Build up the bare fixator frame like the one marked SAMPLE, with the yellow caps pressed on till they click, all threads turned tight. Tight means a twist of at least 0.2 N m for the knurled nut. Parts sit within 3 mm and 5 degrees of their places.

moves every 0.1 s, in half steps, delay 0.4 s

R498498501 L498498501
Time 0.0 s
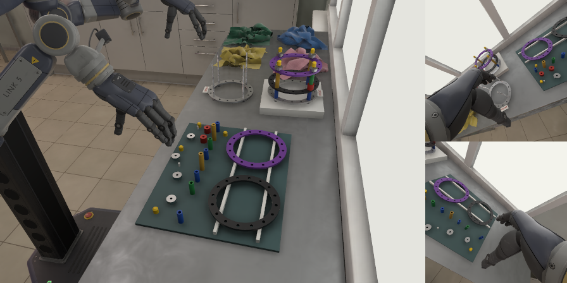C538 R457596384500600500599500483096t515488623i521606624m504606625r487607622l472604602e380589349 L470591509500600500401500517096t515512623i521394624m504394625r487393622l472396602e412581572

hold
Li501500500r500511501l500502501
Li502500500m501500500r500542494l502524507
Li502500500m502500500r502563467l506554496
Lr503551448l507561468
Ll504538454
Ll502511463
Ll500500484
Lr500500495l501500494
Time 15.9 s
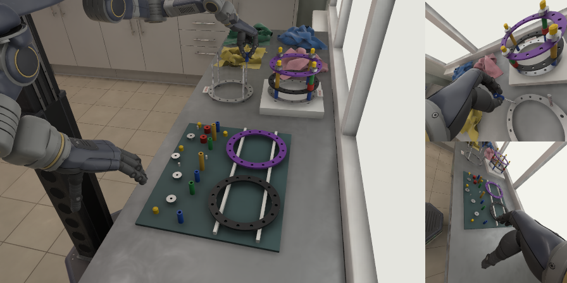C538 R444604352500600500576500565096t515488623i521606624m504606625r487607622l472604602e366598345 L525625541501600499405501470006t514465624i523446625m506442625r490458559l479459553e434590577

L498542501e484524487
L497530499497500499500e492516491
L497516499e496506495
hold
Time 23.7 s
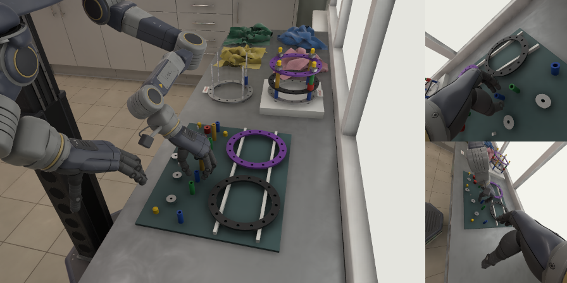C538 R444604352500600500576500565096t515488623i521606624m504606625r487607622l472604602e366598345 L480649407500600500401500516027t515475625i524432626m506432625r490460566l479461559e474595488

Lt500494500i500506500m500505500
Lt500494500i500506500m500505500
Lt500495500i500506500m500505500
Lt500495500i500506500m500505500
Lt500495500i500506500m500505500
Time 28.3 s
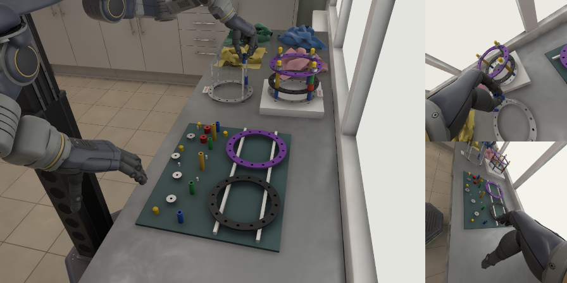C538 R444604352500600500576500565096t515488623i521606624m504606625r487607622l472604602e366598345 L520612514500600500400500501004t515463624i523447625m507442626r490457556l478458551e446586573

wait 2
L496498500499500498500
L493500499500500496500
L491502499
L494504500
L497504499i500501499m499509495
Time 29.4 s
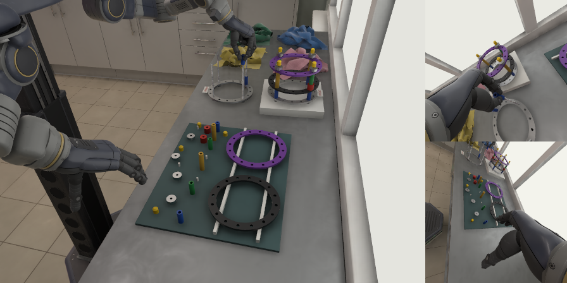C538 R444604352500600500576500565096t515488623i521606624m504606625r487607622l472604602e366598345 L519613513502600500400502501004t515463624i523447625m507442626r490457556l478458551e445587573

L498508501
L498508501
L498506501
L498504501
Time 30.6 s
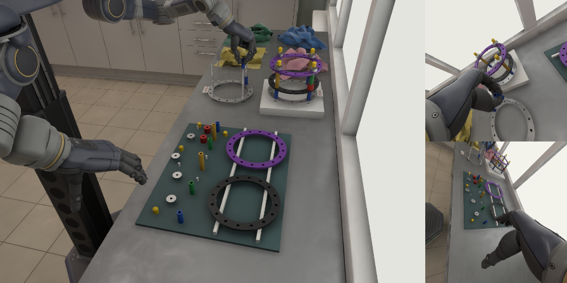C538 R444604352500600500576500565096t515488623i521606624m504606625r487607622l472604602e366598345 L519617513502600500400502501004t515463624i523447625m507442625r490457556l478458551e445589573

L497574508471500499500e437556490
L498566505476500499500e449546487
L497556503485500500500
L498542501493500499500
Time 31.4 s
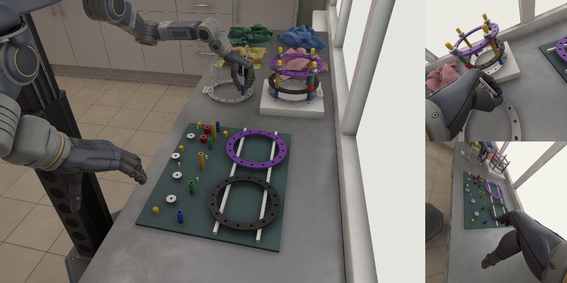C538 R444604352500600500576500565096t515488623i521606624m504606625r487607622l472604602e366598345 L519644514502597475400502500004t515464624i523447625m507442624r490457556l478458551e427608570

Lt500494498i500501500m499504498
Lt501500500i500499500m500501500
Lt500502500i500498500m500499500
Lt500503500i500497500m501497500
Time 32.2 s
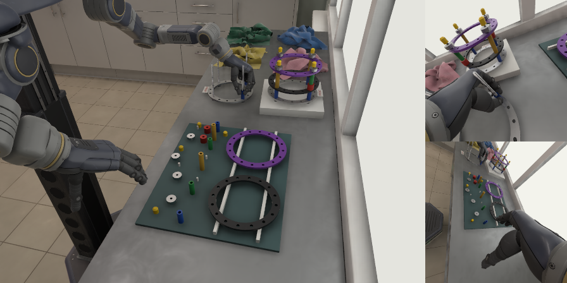C538 R444604352500600500576500565096t515488623i521606624m504606625r487607622l472604602e366598345 L519647514502597475400502500008t516466625i524445625m506441625r490457556l478458551e425610568

Lm500498501r500501504l501503504
Ll501502505
Lr500500502l500500503
Lr500500502l500500503
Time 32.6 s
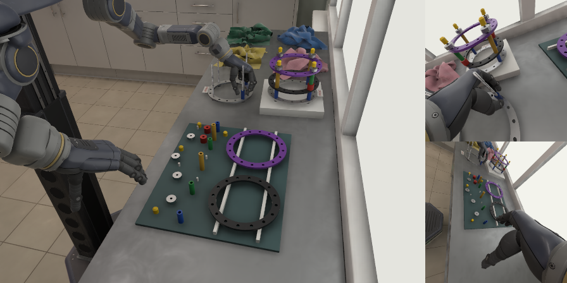C538 R444604352500600500576500565096t515488623i521606624m504606625r487607622l472604602e366598345 L519647513502597475400502500023t515472625i524435625m506433625r490459558l478459553e425610568

Li500499500r500500502
L498496501r500500502
L498486501r500500502
L498470501r500500502
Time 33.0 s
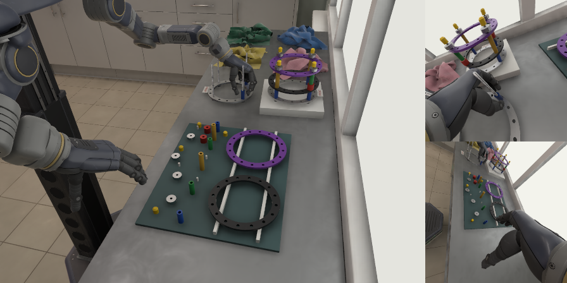C538 R444604352500600500576500565096t515488623i521606624m504606625r487607622l472604602e366598345 L519647514502597475400502500027t515474624i524433626m506432626r490460563l478460558e425610568

L497450499509500501500
L497432497520500500500e547454519
L498418494528500499500e562438519
L500410494532500499500e575428512
L499406492526500500500e571426504
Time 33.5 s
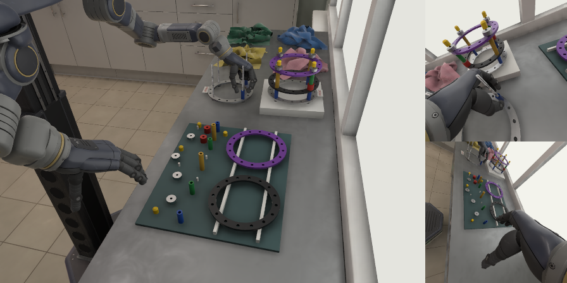C538 R444604352500600500576500565096t515488623i521606624m504606625r487607622l472604602e366598345 L519644514502597475400502500027t515474624i524432626m506432626r490460565l478461559e426609569

L495400489513502501500e557432502
L486420467e551450492
L473462431501502502500e556474474
L467494407500504500500e560490462
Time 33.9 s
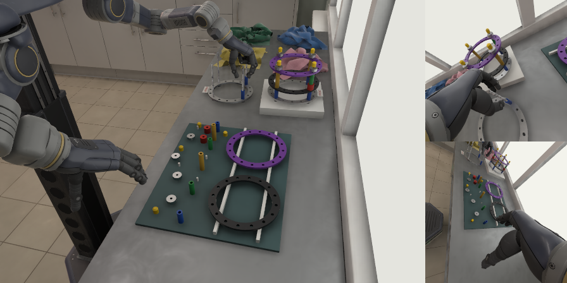C538 R444604352500600500576500565096t515488623i521606624m504606625r487607622l472604602e366598345 L519627513502600494400502501027t515474624i524432626m506432626r490460566l478461559e438596573

L466510399500504500500e562498452
R498500501500498500500 L465518397e565500444
L464520400500502500500
L464518400500504500500
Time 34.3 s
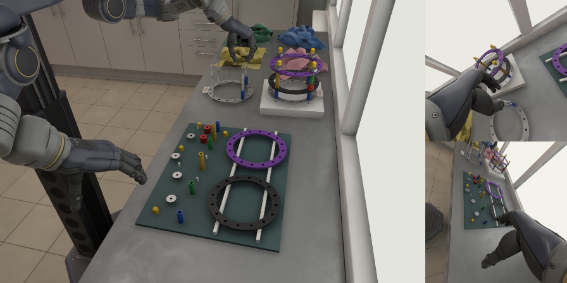C538 R444604352500600500576500565096t515488623i521606624m504606625r487607622l472604602e366598345 L516611505502600500400502502027t515474624i524432626m506432626r490460566l478461559e451586570

L464516400e559502419
L464518400500504500500e554500412
L464518400500504500500e547502406
L465518402e539504403
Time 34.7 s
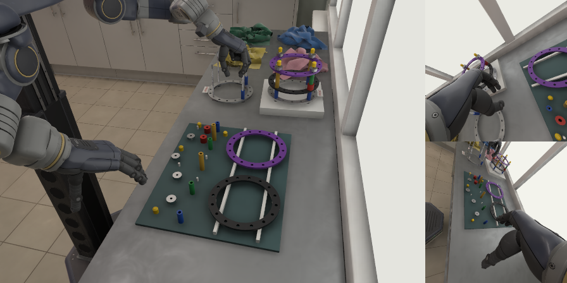C538 R444605352500600500575500566096t515488623i521606624m504606625r487607622l472604602e366598345 L509615483502600500400502504027t515474624i524432626m506432626r490460566l478461559e465586558

L465516402498504501500e530504401
L464516400e522504399
L465516402500504500500e515502396
L465516402e506500397
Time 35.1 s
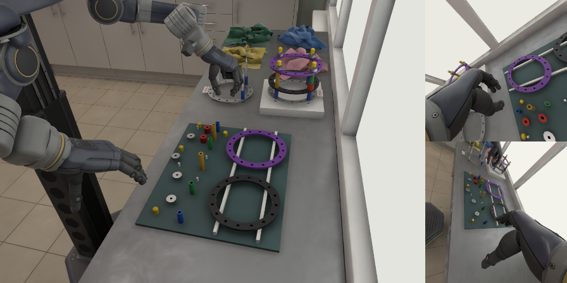C538 R444604352500600500575500566096t515488623i521606624m504606625r487607622l472604602e366598345 L501619460502600501400502507027t515474624i524432626m506432626r490460566l478461559e476586538

L465516402498502501500e499500400
L465518402498504501500e491500402
L465516402e484500405
L465516402498504501500e477494405
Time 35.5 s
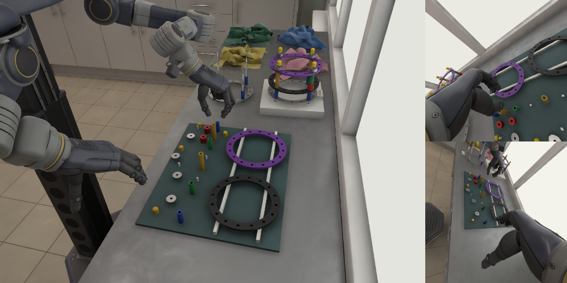C538 R444605352500600500575500566096t515488623i521606624m504606625r487607622l472604602e366598345 L493623438501600501400501509027t515474624i524432626m506432626r490460566l478461559e482587516

L465516402
L466516404
L465516402497504499500
L466516404e450488413
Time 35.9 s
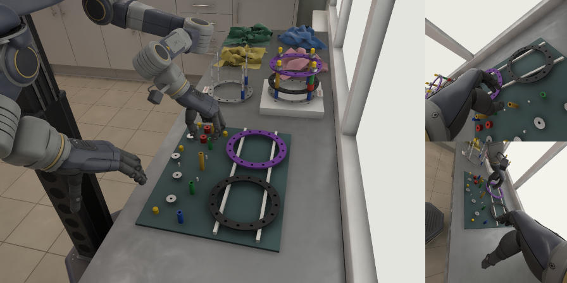C538 R444604352500600500575500566096t515488623i521606624m504606625r487607622l472604602e366598345 L486627415501600501401501511027t515474624i524432626m506432626r490460566l478461559e480586493

L467516407500504500500e443482418
L471518421e442488429
L477526440497502499500
L486532462497502499500
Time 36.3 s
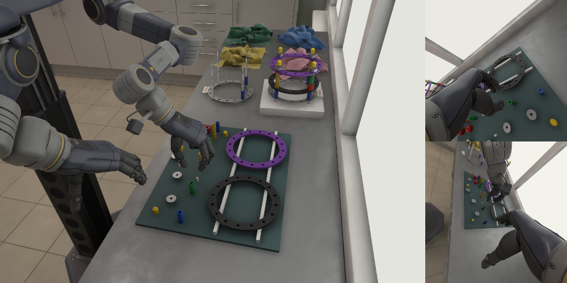C538 R444605352500600500575500566096t515488623i521606624m504606625r487607622l472604602e366598345 L478631393500600500401500513027t515474624i524432626m506432626r490460566l478461559e471585473

L496530484
L499522498
hold
hold
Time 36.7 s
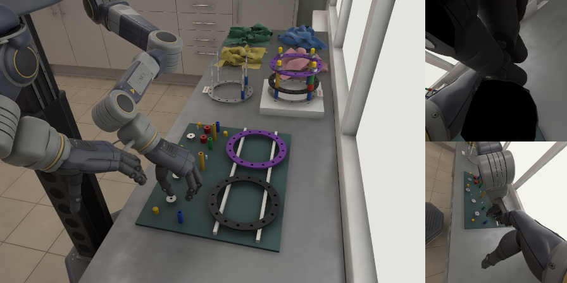C538 R444605352500600500575500566096t515488623i521606624m504606625r487607622l472604602e366598345 L472636375500600501401500515027t515474624i524432626m506432626r490460566l478461559e459583457

L497498503
hold
L500508504
L498526505
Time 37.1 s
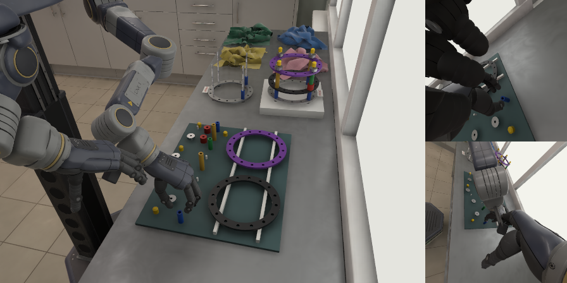C538 R444604352500600500575500566096t515488623i521606624m504606625r487607622l472604602e366598345 L471641372500600500401500516027t515474624i524432626m506432626r490460566l478461559e456585455

L498536505500502500500
L498534505
L497522503
L497510503
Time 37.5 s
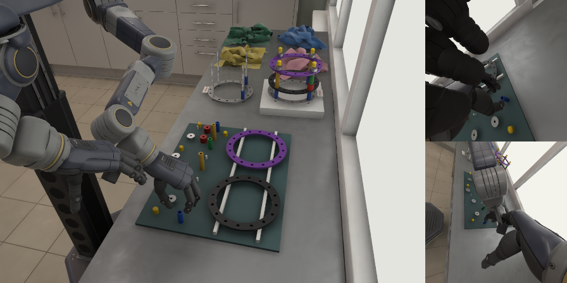C538 R444604352500600500575500566096t515488623i521606624m504606625r487607622l472604602e366598345 L471641372500600500401500516027t515474624i524432626m506432626r490460566l478461559e456585455

hold
hold
hold
hold
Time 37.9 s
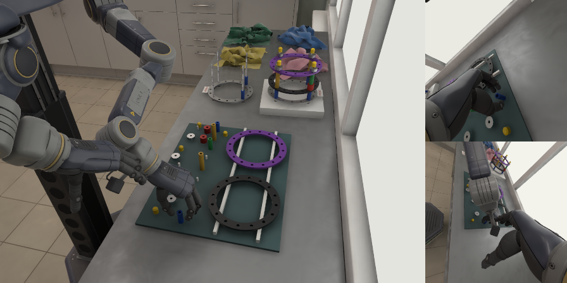C538 R444605352500600500575500566096t515488623i521606624m504606625r487607622l472604602e366598345 L471648373500600500401500517027t515474624i524432626m506432626r490460566l478461559e455589456

hold
L498496505
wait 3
Lt500495500i500506500m500506500
hold
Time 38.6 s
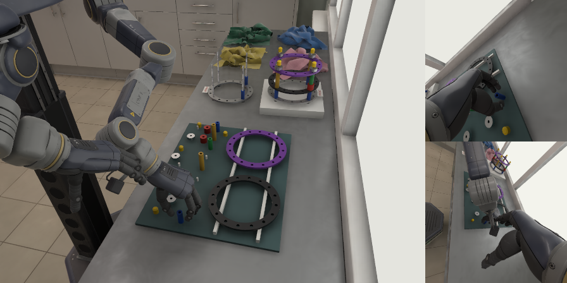C538 R444605352500600500575500566096t515488623i521606624m504606625r487607622l472604602e366598345 L471649373500600500401500517027t515474624i524432626m506432626r490460566l478461559e455589456

Lt500495500i500506500m500506500
L499498503t500495500i500507500m500506500
Lt500496500i500506500m500506500
Lt500495500i500507500m500506500
Lt500495500i500507500m500506500
Lt500498499i500503499m500502499
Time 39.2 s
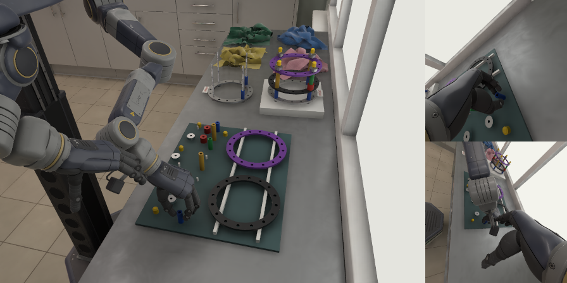C538 R444604352500600500575500566096t515488623i521606624m504606625r487607622l472604602e366598345 L471649373500600500401500517017t515469625i524438626m506438626r490460566l478461559e455589456

Lt500494498i499503498m500502498
Lt501489496i498504497m499504497r500500497l501499498
Lt502487496i498505498
Li499506498m499505498r500500497l501500497
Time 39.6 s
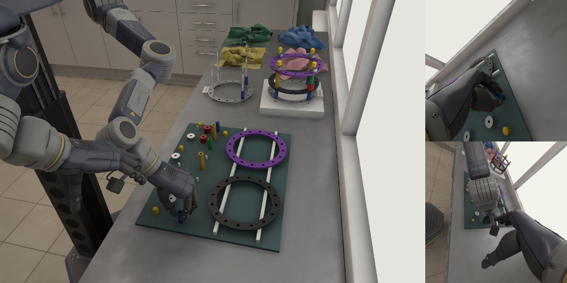C538 R444604352500600500575500566096t515488623i521606624m504606625r487607622l472604602e366598345 L471649373500600500401500517007t515466625i524444627m507444626r490460566l478461559e455589456

L499488503i499507498r500500497l500500498
L499468503500498500500r500500497l500500498
L499444507i498507497r500500497l500500498e513472499
L499424513498498501500e523462503
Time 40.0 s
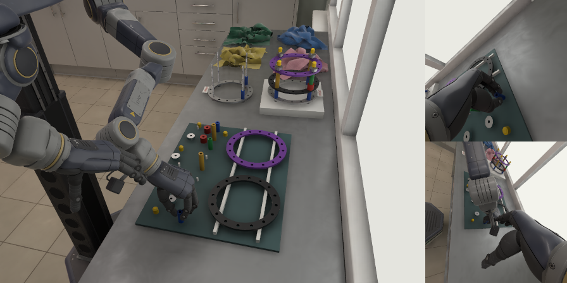C538 R444605352500600500575500566096t515488623i521606624m504606625r487607622l472604602e366598345 L471649373500600500401500517005t515464624i523444626m506444625r490460564l479460558e455589456

L504424535500496500500r500499497l500499498e535470520
L507442567500494500500
L510462591500494500500l500499498
L513478603500496500500r499499498l500499498
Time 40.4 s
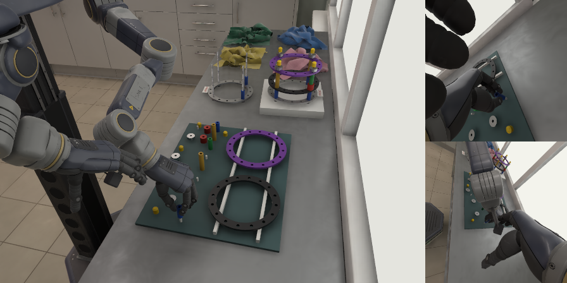C538 R444605352500600500575500566096t515488623i521606624m504606625r487607622l472604602e366598345 L471642373500600500401500516004t515464624i524445626m506445625r490460560l479460555e457586456

L514484605500496500500e549512579
L514486605501494502500
L513486603503494501500r500498499
L511486604503494501500e528512582
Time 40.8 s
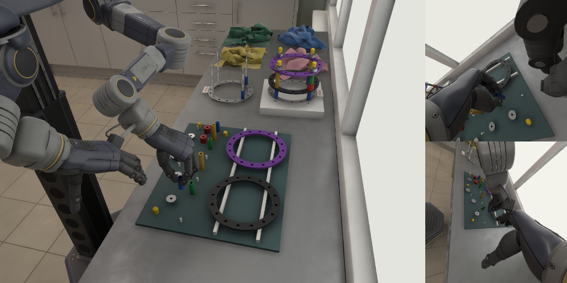C538 R444605352500600500575500566096t515488623i521606624m504606625r487607622l472604602e366598345 L473629386500600500401500512004t515464624i524445625m506445625r490459558l479459553e467583466

L511486604e523510586
L513486603500496500500e523494590
L514486605500494500500e526460593
L513486603500494500500e525432594
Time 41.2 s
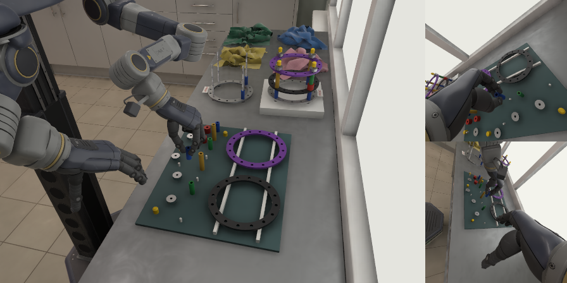C538 R444604352500600500575500566096t515488623i521606624m504606625r487607622l472604602e366598345 L476626408500600499400500509004t515464624i524445625m506445625r490458556l478459551e476586484

L513486603501494502500e515422598
L511486604503496501500e503438605
L511486604503496501500e489464607
L511484604500494500500e476484612
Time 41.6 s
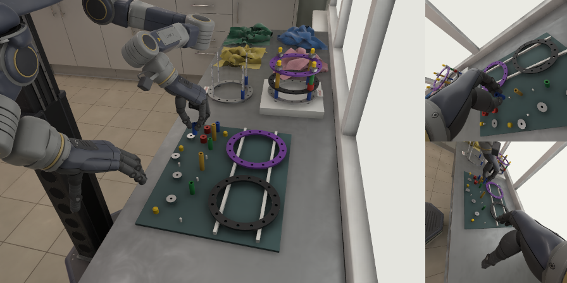C538 R444605352500600500575500566096t515488623i521606624m504606625r487607622l472604602e366598345 L480623431500600499400501505004t515464624i524445625m506445625r490457556l478459551e482584504

L513484603500494500500e464492615
L513484603e450494612
L513484603500496500500e437492612
L513486603500494500500e423492611
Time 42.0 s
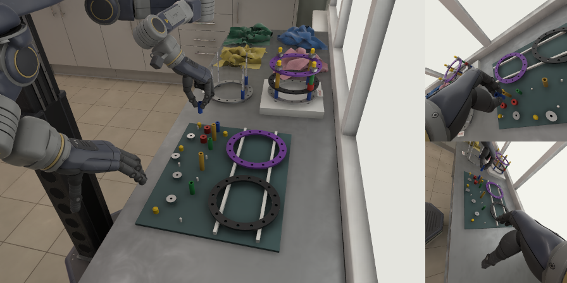C538 R444605352500600500575500566096t515488623i521606624m504606625r487607622l472604602e366598345 L483620453500600500400500501004t515464624i524445625m506445625r490457556l478459551e483571527

L513486603503494501500e413496602
L513484603502494499500e400494597
L512486601500494500500e391510585
L512484601500494500500e383518573
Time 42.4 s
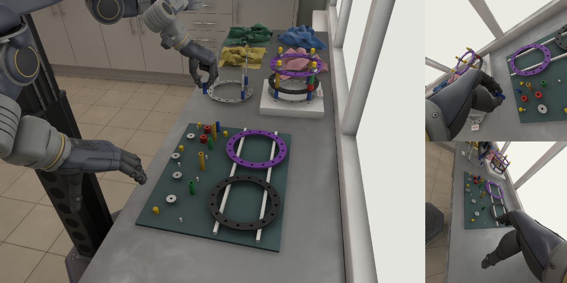C538 R444605352500600500575500566096t515488623i521606624m504606625r487607622l472604602e366599345 L486616475500600499400500498004t515464624i524445625m506445625r490457556l478459551e472569553

L513484603500494500500e383514556
L513486603e381506546
L513486603500496500500e388504532
L513484603502494499500e404506519
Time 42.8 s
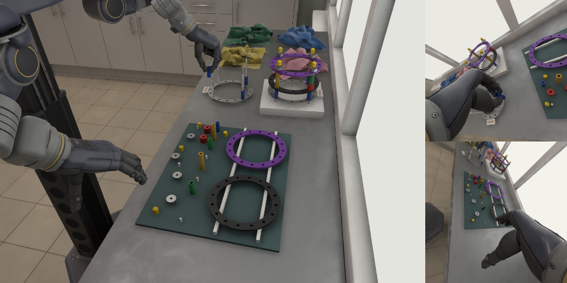C538 R444605352500600500575500566096t515488623i521606624m504606625r487607622l472604602e366598345 L489613498500600500400500494004t515464624i524445625m506445625r490457556l478459551e450569574

L512486599502494499500e419506508
L511486593500496500500e432504503
L509494583500496500500e444506502
L507504567500496500500e461510499
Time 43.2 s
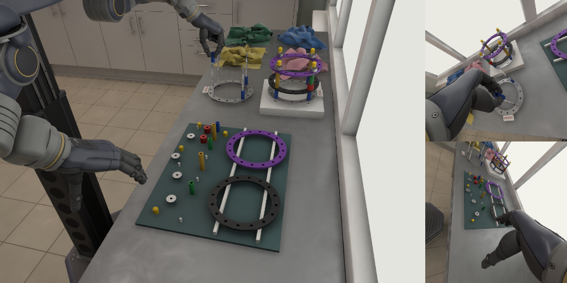C538 R444604352500600500575500566096t515488623i521606624m504606625r487607622l472604602e366598345 L493610520500600500400500490004t515464624i524445625m506445625r490457556l478459551e425571584

L504512546502496499500
L500522522502496499500
L498520505
L498508501
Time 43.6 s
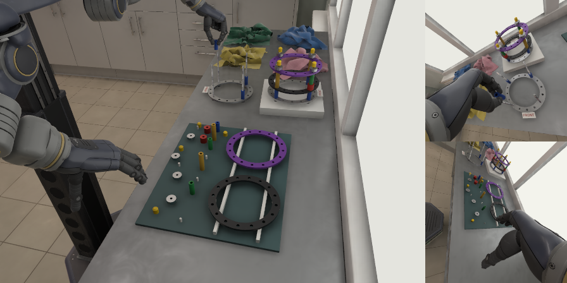C538 R444604352500600500575500566096t515488623i521606624m504606625r487607622l472604602e366598345 L496608541500600500401500487004t515464624i524445625m506445625r490457556l478459551e409573586

hold
hold
hold
hold
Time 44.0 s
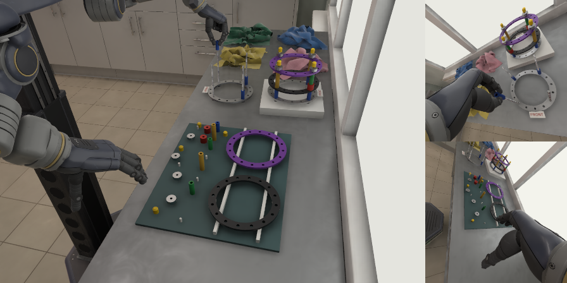C538 R444604352500600500575500566096t515488623i521606624m504606625r487607622l472604602e366598345 L497612547500600500401500484004t515464624i524445625m505445625r490457556l478459551e405576585

L497500499
hold
L497500499
hold
Li498508497m501504498
hold
L498500501
L498504501
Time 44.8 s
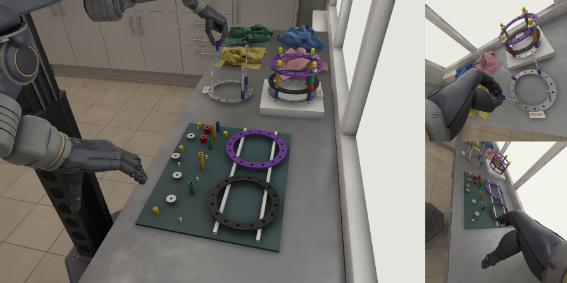C538 R444604352500600500575500566096t515488623i521606624m504606625r487607622l472604602e366598345 L497612547500600500401500484004t515464624i524445625m506445625r490457556l478459551e405576585

L498506501
L498506501
L498504501
L498506501
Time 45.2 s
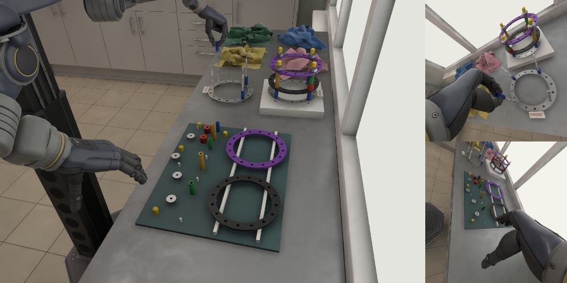C538 R444604352500600500575500566096t515488623i521606624m504606625r487607622l472604602e366598345 L497612547500600500401500484005t515464624i524445625m507445625r490457556l478459551e405576585

L498506501
L496508502
L498512501
L498498501
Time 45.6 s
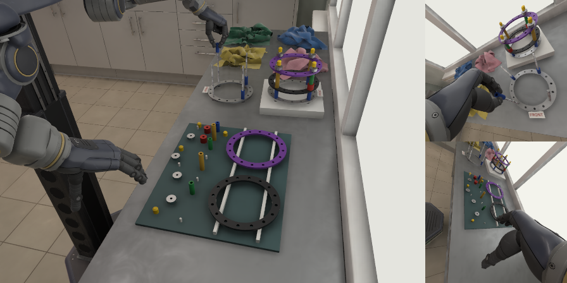C538 R444604352500600500575500566096t515488623i521606624m504606625r487607622l472604602e366598345 L497614547500600500401500484005t515464624i524445625m507445625r490457556l478459551e405577585

hold
L499500503
hold
hold
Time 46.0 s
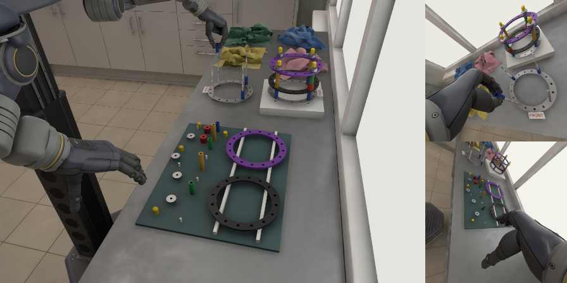C538 R443604352500600500575500566096t515488623i521606624m504606625r487607622l472604602e366598345 L497614546501600501401501484005t515465624i524445625m507445625r490457556l478459551e405578585

hold
L498498501499500498500
L498496501498500496500
L496494502498500494500
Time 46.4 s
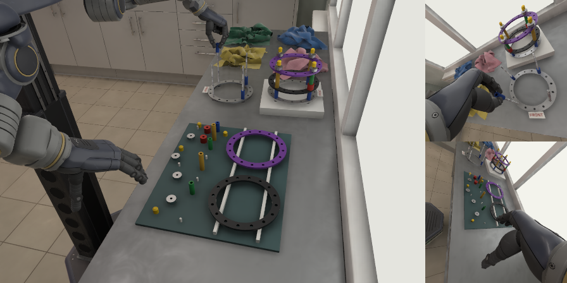C538 R444604352500600500575500566096t515488623i521606624m504606625r487607622l472604602e366598345 L497614547500600500401500484005t515464624i524445625m507445625r490457556l478459551e405577585

hold
L497500503
L499504503
L498506501
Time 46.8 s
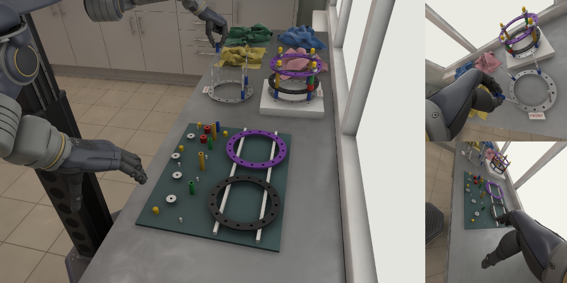C538 R444604352500600500575500566096t515488623i521606624m504606625r487607622l472604602e366598345 L497613547502600500401502484005t515464624i524445625m507445625r490457556l478459551e405578585

L498506501
L498506501
L498506501
L496506500
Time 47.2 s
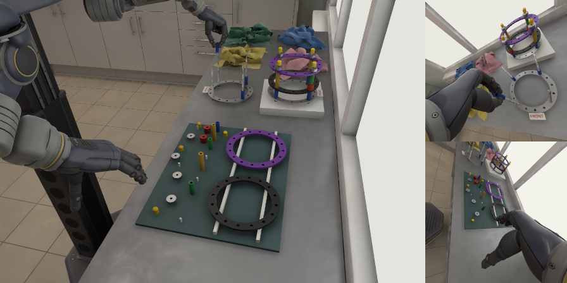C538 R444604352500600500575500566096t515488623i521606624m504606625r487607622l472604602e366598345 L497614547503600499401503484005t515464624i524445625m507445625r490457556l478459551e403579584

L496508500
L498506501
hold
hold
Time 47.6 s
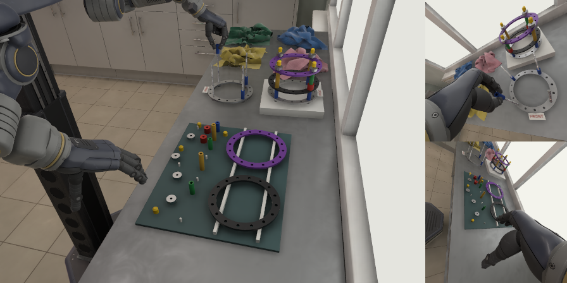C538 R444604352500600500575500566096t515488623i521606624m504606625r487607622l472604602e366598345 L497615547503600499401503484005t515464624i524445625m507445625r490457556l478459551e403580584

L497520499
L499536498497500499500t502488496m499503499e495558483
L502534499497502497500e500624454
L498528501495500498500e507656425
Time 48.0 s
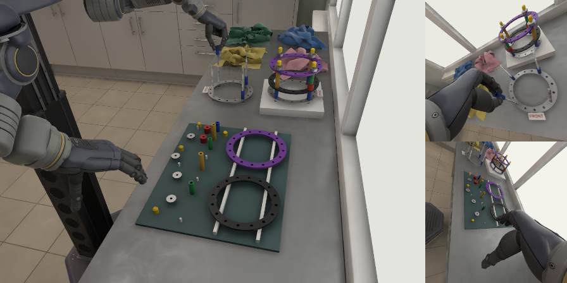C538 R444604352500600500575500566096t515488623i521606624m504606625r487607622l472604602e366598345 L497617547503600499401503484005t515464624i524445625m507445625r490457556l478459551e403581584

L496528502494500500500e507626425
L496528502494500500500e503584436
L498526501493500499500e503568440
L497530503490500498500e506572426
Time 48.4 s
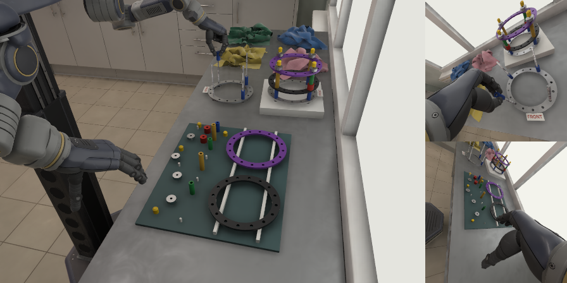C538 R444604352500600500575500566096t515488623i521606624m504606625r487607622l472604602e366598345 L497623547504600497401503485004t515464624i523445625m506445625r490457556l478459551e402595579

L497546503481500497500e508588390
L498562505475500498500e510582374
L497564503479500496500e508556395
L498556501486500497500e504534422
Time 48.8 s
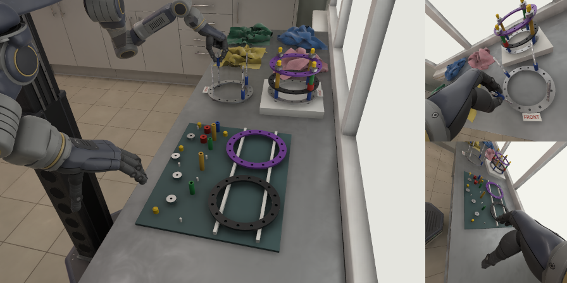C538 R444604352500600500575500566096t515488623i521606624m504606625r487607622l472604602e366598345 L497629547504600491401503484004t515464624i523445625m506445625r490457556l478459551e403617564

L498542501493500499500e504520448
L498530501e503512466
L498516501
hold
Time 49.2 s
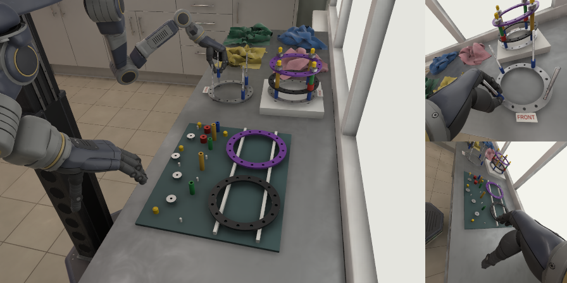C538 R444605352500600500575500566096t515488623i521606624m504606625r487607622l472604602e366598345 L497642547507597476401503484005t515464624i523445625m506445625r490457556l478459551e404633540

hold
Lt502491497i499506498
Lt501497499i500502499m500501499
Lt500501500i500499500m500499500e504502494
